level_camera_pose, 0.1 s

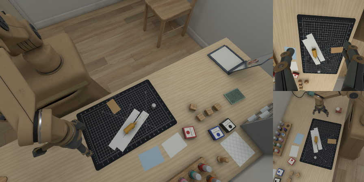R -187 468 39, -2 100 0, -58 -1 82, 101, tips 0 -58 123, 10 57 124, -10 57 124. Camera 698, -1 91 42, 100 1 0
R453617260498600500442499582101t500500500i500500500m500500500

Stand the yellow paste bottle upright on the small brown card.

R457621261493600496419497559084t500510499i500490499m500490499
